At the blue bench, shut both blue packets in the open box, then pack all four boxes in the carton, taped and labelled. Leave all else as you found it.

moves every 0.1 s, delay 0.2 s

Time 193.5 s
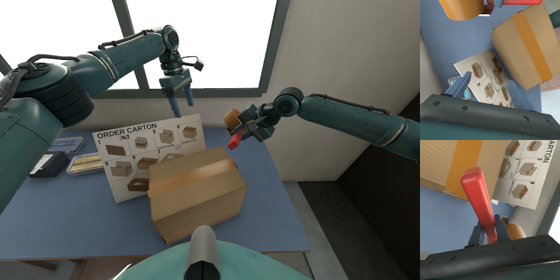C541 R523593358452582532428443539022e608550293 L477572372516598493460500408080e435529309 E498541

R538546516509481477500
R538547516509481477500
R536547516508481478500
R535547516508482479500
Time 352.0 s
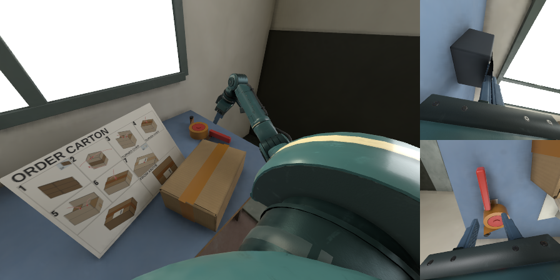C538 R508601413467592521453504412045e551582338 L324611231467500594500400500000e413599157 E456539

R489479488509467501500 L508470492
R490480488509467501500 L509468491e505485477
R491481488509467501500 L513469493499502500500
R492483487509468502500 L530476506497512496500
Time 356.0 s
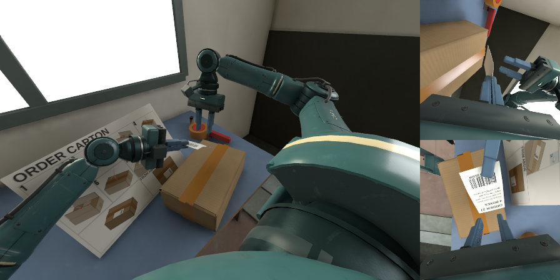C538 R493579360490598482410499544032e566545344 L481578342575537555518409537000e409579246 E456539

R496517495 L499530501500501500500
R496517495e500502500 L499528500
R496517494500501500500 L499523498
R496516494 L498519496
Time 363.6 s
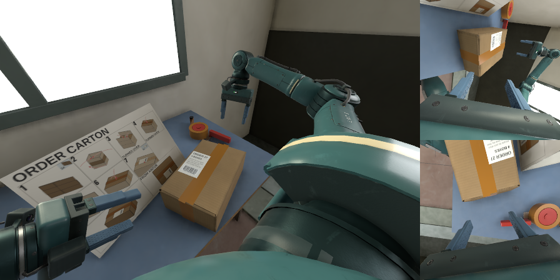C538 R522584385491598481411500545080e576545339 L460577289561548563534412534070e383576198 E456539

done
